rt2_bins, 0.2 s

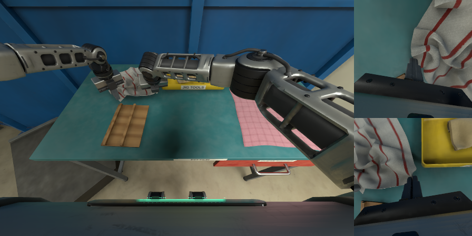R 562 105 903, 47 10 -88, 20 -98 0, 2. L 539 300 874, -2 2 -100, 65 -76 -3, 0. Base. Head 0 55. Camera 111 0 1298, 57 0 -82, 0 -100 0

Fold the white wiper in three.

0 119 117 129 127 132 120 255 128 128 128 128 128 128 255 128 128 128 128 128
